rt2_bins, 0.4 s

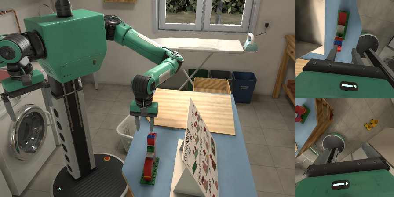R 445 -369 412, 0 0 -100, 0 -100 0, 110. L 581 8 204, 0 1 -100, -82 -58 -1, 48. Base. Camera 1193 -569 840, -62 60 -50, 71 71 -2

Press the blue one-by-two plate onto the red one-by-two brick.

0 128 128 128 128 128 128 0 74 108 152 128 128 128 143 128 128 128
